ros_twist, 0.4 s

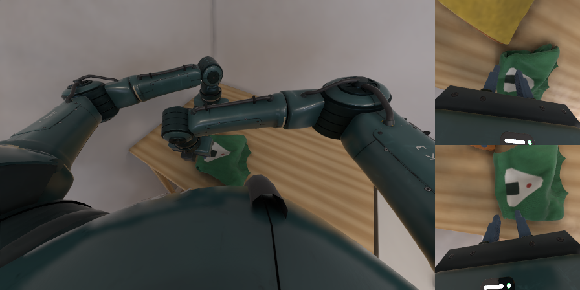R 352 146 867, 32 -1 -95, 3 -100 2, 32. L 493 139 868, 0 0 -100, -15 -99 1, 33. Base. Head 14 53. Camera 101 19 1275, 59 15 -79, 25 -97 0

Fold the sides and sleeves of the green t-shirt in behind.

right_twist: {linear: {x: 0.006, y: -0.066, z: 0.023}, angular: {x: -0.12, y: 0.13, z: 0.68}}
right_gripper: {position: 0.036}
left_twist: {linear: {x: 0.003, y: -0.008, z: 0.040}, angular: {x: -0.01, y: 0.00, z: -0.49}}
left_gripper: {position: 0.038}
cmd_vel: {linear: {x: 0.000, y: 0.000}, angular: {z: 0.000}}
head: {pan: 0.00, tilt: 0.00}
